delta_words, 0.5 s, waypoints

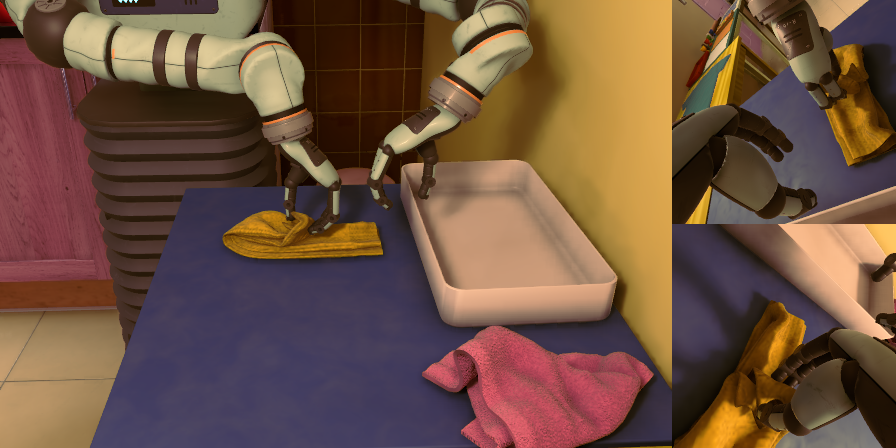R -47 431 813, -30 95 -1, 90 28 -34, 22, tips 13 22 105, 18 57 106, 4 57 105. L 81 370 760, 0 100 0, 93 0 36, 40, tips 13 -13 104, 18 -66 105, 3 -66 105. Base. Camera 1271, 0 48 88, 100 1 0

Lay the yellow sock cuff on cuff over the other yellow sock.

R right 13 up 45 near 7 tipnear 5 tipright 16 close 1t500500500i500500500m500500500 L down 1 away 1 open 1t500500500i500500500m500500500 B500500500
